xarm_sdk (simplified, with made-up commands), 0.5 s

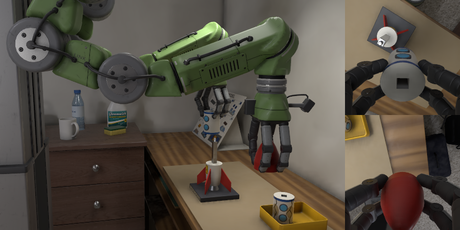R 447 -244 1023, 0 0 -100, -10 -100 0, 34, tips 19 -25 146, 18 25 146, -18 25 146, -18 -26 146. L 454 210 1052, 1 0 -100, -53 85 -1, 36, tips 19 26 146, 18 -26 146, -18 -26 146, -18 26 146. Base. Camera 130 -917 1248, 16 97 -17, 99 -16 0
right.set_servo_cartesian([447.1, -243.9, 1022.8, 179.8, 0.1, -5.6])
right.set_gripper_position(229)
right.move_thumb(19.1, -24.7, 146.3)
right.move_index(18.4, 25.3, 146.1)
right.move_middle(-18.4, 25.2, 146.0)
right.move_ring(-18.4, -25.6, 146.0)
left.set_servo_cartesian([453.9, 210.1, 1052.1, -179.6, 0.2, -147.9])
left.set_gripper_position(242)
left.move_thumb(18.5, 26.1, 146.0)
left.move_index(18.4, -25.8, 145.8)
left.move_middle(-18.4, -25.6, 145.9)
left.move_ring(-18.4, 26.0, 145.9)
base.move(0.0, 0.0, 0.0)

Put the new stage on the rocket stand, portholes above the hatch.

right.set_servo_cartesian([447.1, -244.2, 1023.0, 179.8, 0.1, -5.6])
right.set_gripper_position(131)
right.move_thumb(18.9, -9.6, 141.3)
right.move_index(20.4, 2.8, 138.1)
right.move_middle(-16.4, 3.2, 138.0)
right.move_ring(-16.4, -2.6, 138.0)
left.set_servo_cartesian([449.8, 156.0, 1058.6, -179.6, -0.2, -175.8])
left.set_gripper_position(142)
left.move_thumb(17.8, 11.4, 141.1)
left.move_index(18.4, -4.2, 138.1)
left.move_middle(-18.4, -3.7, 138.9)
left.move_ring(-18.4, 3.3, 138.0)
base.move(0.1, 0.0, 0.0)
